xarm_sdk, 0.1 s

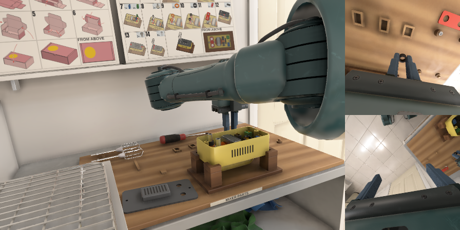R 416 -27 1236, 0 0 -100, 0 100 0, 110. L 510 303 948, 0 0 -100, 50 -87 0, 18. Base. Camera -270 352 1213, 95 18 -25, 16 -98 -9
right.set_servo_cartesian([415.6, -26.7, 1236.1, 180.0, 0.0, -180.0])
right.set_gripper_position(850)
left.set_servo_cartesian([510.3, 302.9, 947.7, 180.0, -0.1, 30.0])
left.set_gripper_position(135)
base.move(0.0, 0.0, 0.0)

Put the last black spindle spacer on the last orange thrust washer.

right.set_servo_cartesian([415.6, -26.8, 1236.2, 180.0, 0.0, -180.0])
left.set_servo_cartesian([479.8, 308.7, 991.7, 180.0, 0.1, 30.0])
left.set_gripper_position(0)
base.move(0.1, 0.0, 0.0)
